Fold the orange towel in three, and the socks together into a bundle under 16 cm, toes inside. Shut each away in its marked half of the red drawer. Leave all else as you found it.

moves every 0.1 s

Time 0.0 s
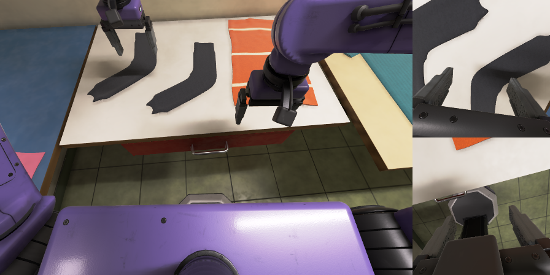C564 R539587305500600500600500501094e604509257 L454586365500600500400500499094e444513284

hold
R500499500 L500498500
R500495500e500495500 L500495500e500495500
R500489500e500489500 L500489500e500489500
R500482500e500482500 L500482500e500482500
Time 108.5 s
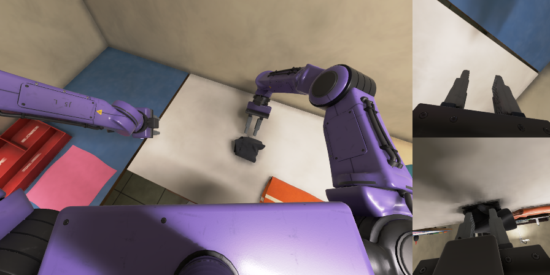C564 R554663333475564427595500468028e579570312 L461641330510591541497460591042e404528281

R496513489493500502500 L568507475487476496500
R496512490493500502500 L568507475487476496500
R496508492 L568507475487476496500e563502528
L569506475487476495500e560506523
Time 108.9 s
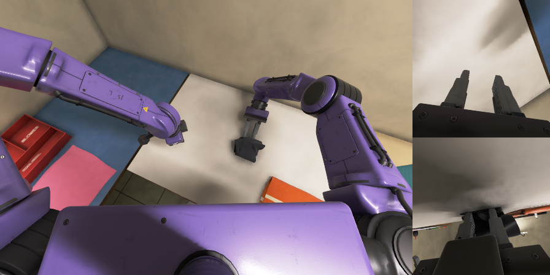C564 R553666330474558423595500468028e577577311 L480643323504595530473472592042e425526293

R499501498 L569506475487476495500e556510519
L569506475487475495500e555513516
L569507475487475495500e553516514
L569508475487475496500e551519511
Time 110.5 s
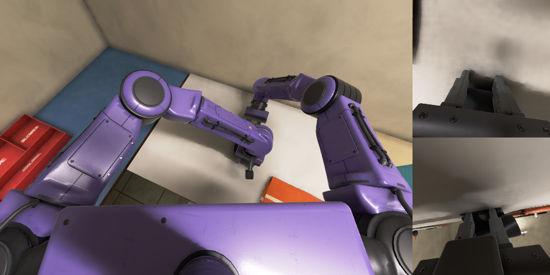C564 R553667329474558423595500468028e577578311 L545668302499600499409500541042e475567304

Le498505501
hold
hold
hold
R500500500500500500490
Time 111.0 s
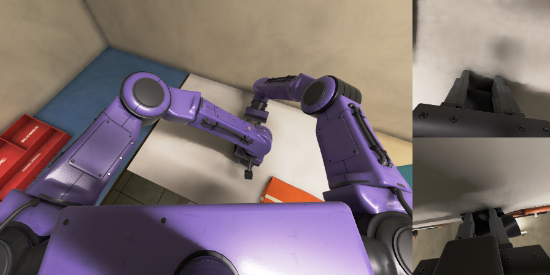C564 R553666329474558423595500468028e577577311 L545668302500600500409500541042e474568304

R500500500500500500490
R500500500500500500490
R500500500500500500491
R500500500500500500493
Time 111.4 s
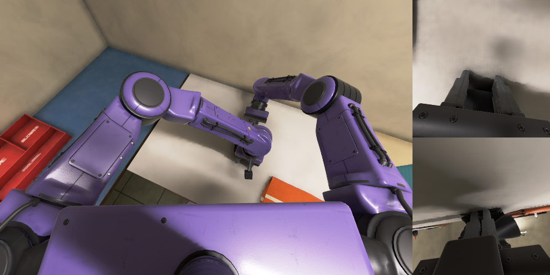C564 R553666329474558423595500468008e577577311 L545668303500600500409500541042e474568304

hold
R499500500500500500495
hold
hold
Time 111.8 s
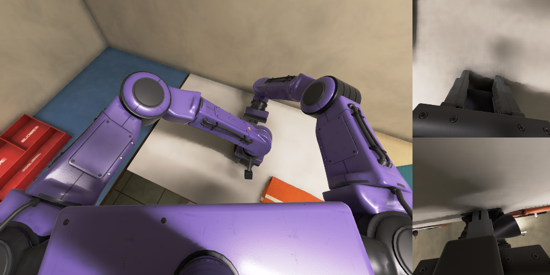C564 R552666329474558423595500468002e577578311 L545668303500600500409500541042e474568304

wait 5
R500498498
R499496495
R497494491499500500500
R496494487498500501500
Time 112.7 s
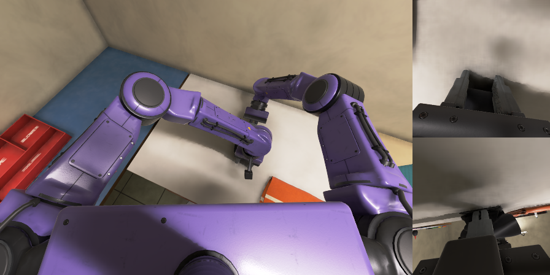C564 R552666328474558423595500468002e578575311 L545668303500600500409500541042e474568304

R495496485
R495498484497500501500 L500500500500500500497
R494499484497500501500
R494499484497500501500
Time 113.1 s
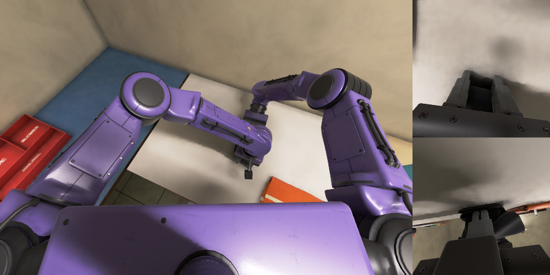C564 R550665323473555421595500468002e579572312 L545668303500600500409500541039e474568304

R495499486497500501500
Re504499499
hold
hold
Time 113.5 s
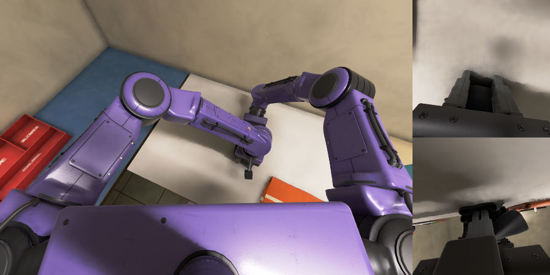C564 R549664320473553420595500468002e580572311 L545669303500600500409500541039e475568304

hold
hold
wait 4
R500500500500500500515
R500500500500500500513
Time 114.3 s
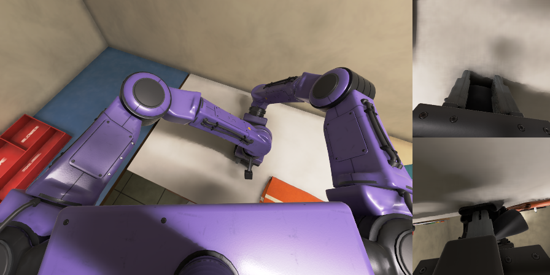C564 R549664320473553419595500468004e580572311 L545669303500600500409500541039e475568304

hold
hold
hold
R502496505
R504492511
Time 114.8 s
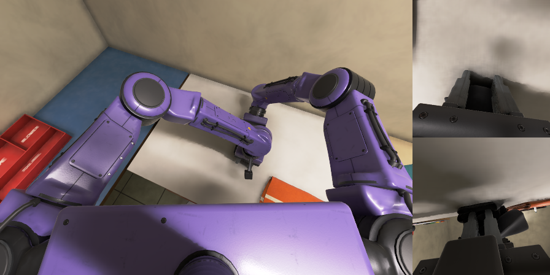C564 R550664320473553419595500468015e580572311 L545669303500600500409500541039e475568304

R506488517
R506487520501500500500
R506485520504500499500
R507484519508500497500
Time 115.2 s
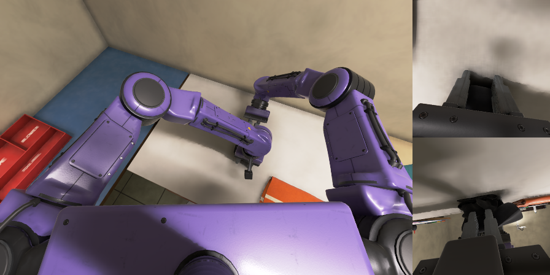C564 R552660327473555421595500468015e580572311 L545669303500600500409500541039e474568304

R507482517513500495500
R508481515518500494500
R508480514521500493500
R508480514522500493500
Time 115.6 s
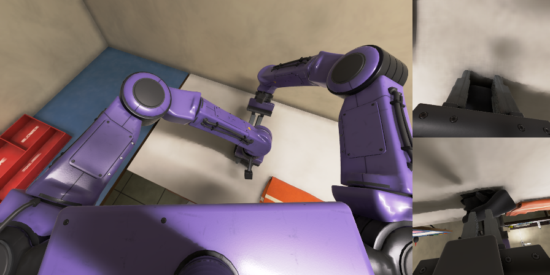C564 R554654331477568431595500468015e582559310 L545669303500600500409500541039e475568304

R506484510517500495500
R504491506
hold
hold
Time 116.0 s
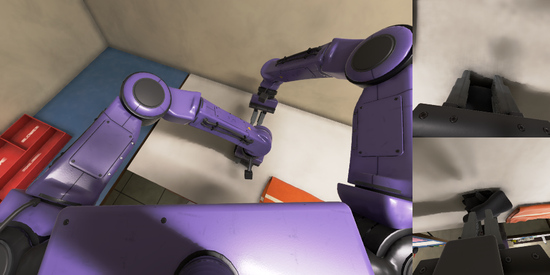C564 R556651334480579442595501468015e583549308 L545669303500600500409500541039e475568305

hold
hold
R497509498493500502515
R496520495487500504500
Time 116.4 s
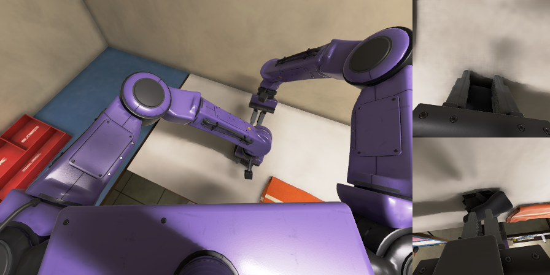C564 R555652334479577439595501468015e583550308 L545669303500600500409500541039e475568305

R495528491483500505500
R495529489483500505500
R494524487486500504500
R494519486490500504500
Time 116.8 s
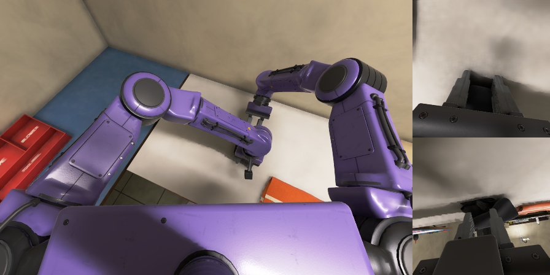C564 R553661330475563426595500468030e580566311 L545669302500600500409500541039e474568304

R494515485493500503500
R495513486494500502500
R496509490
R498505495
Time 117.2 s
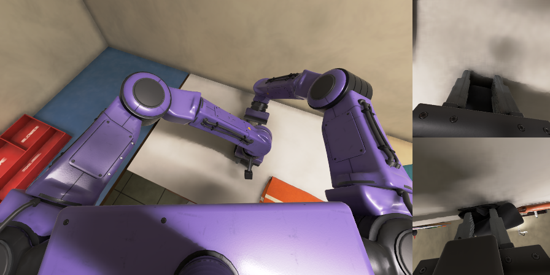C564 R552665326474558422595500468030e579573311 L545669303500600500409500541039e474568304

hold
hold
hold
hold
R502499507499500501495
